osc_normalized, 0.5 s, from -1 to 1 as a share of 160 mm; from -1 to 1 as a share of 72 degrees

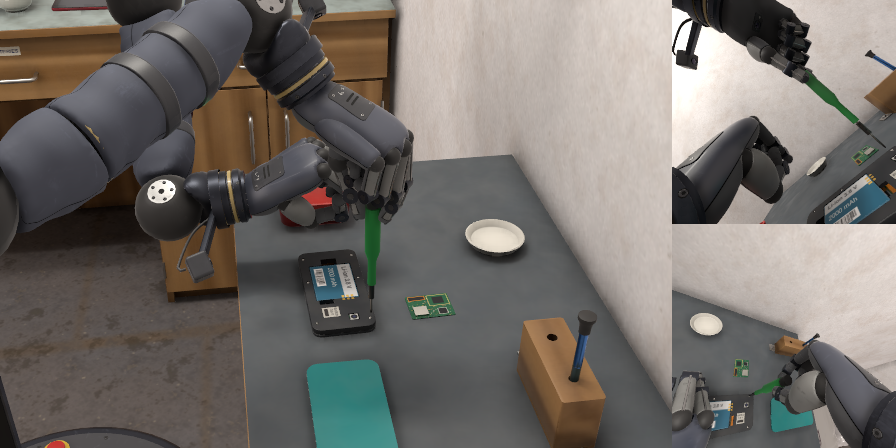R 493 -152 1027, 3 -2 -100, 96 -26 3, 2, tips 16 35 124, 17 59 125, 6 45 63, -10 43 56, -22 42 50. L 485 -37 959, 84 25 -49, -51 3 -86, 0, tips 21 -44 80, 18 -48 125, 6 -43 74, -10 -40 67, -22 -39 60. Base. Camera 509 -868 1489, -6 83 -56, 100 7 -1

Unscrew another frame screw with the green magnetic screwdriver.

[-0.002, 0.000, -0.008, -0.001, 0.002, -0.033, 1.00, 0.000, 0.000, 0.000, 0.000, 0.000, 0.000, 0.000, 0.000, 0.000, 0.000, 0.000, 0.000, 0.000, 0.000, 0.000, 0.000, 0.000, 0.000, 0.000, 0.000, 0.000, 1.00, 0.000, 0.000, 0.000, 0.000, 0.000, 0.000, 0.000, 0.000, 0.000, 0.000, 0.000, 0.000, 0.000, 0.000, 0.000, 0.000, 0.000, 0.000]
